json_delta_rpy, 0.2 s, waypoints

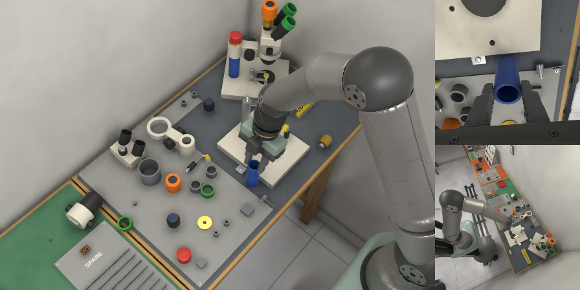R 467 -32 87, 0 20 -98, -100 1 0, 32. Base. Camera 113 512 1118, 37 -42 -83, -74 -67 1

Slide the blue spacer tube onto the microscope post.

{"arm": {"position": {"x": 0.0, "y": 0.0, "z": 12.0}, "grip": 0.00}, "base": {"forward": 0.0, "left": 0.1, "turn_left": 0.0}}
